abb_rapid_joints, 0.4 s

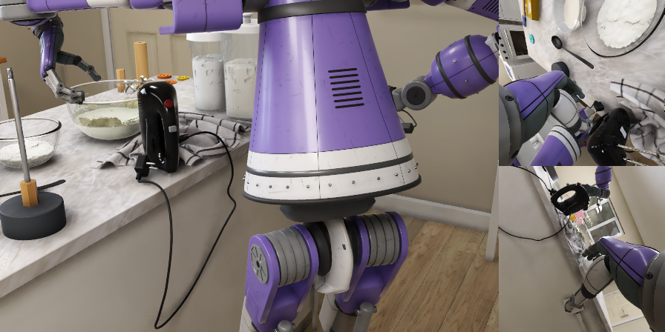R joints -11 76 -28 119 49 15 -34, 333 -223 906, 64 16 -75, 30 85 43, 96, tips 15 -12 123, 21 106 124, 4 106 125, -13 107 122. L joints 94 55 -88 64 107 -115 117, 410 339 1044, -29 -75 -60, 55 -64 54, 50, tips 15 -14 124, 21 -80 125, 4 -79 125, -12 -79 121. Torso joints 515. Base. Camera -923 416 1346, 89 -30 -36, -32 -95 -2
T_ROB_R: MoveAbsJ [-10.8,75.8,-28.2,118.7,48.7,15.0,-33.9], vmax, fine, tool0;
T_ROB_R: g_MoveTo 96.0;
T_ROB_R: Set_thumb [15.5,-12.3,122.7];
T_ROB_R: Set_index [20.9,105.6,124.1];
T_ROB_R: Set_middle [3.8,106.1,125.4];
T_ROB_R: Set_ring [-12.7,107.1,122.0];
T_ROB_L: MoveAbsJ [94.3,55.3,-87.6,64.4,107.1,-115.1,116.8], vmax, fine, tool0;
T_ROB_L: g_MoveTo 50.3;
T_ROB_L: Set_thumb [15.0,-14.2,124.1];
T_ROB_L: Set_index [21.3,-79.7,124.9];
T_ROB_L: Set_middle [4.4,-79.4,125.4];
T_ROB_L: Set_ring [-12.1,-79.4,121.2];
Set_torso [515.4];
Set_base [0.0,0.0,0.0];

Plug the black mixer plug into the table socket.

T_ROB_R: MoveAbsJ [-10.6,75.9,-28.3,118.7,48.6,15.1,-33.8], vmax, fine, tool0;
T_ROB_R: g_MoveTo 95.9;
T_ROB_R: Set_middle [3.7,106.9,125.3];
T_ROB_R: Set_ring [-12.6,107.1,122.0];
T_ROB_L: MoveAbsJ [94.3,55.2,-87.6,64.4,107.1,-115.1,116.8], vmax, fine, tool0;
T_ROB_L: g_MoveTo 50.6;
T_ROB_L: Set_thumb [15.1,-14.1,124.1];
T_ROB_L: Set_index [21.6,-80.6,124.9];
T_ROB_L: Set_ring [-12.1,-79.5,121.2];
Set_base [15.4,-57.6,5.6];
